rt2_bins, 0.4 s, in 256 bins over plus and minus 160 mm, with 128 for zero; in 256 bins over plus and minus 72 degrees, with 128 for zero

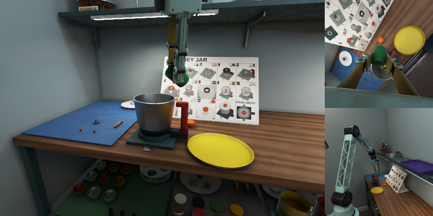R 690 -273 218, 14 -21 -97, -73 64 -25, 50. Camera 416 180 266, 55 -78 -30, -81 -58 1

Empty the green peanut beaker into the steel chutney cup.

0 134 135 126 103 141 126 195
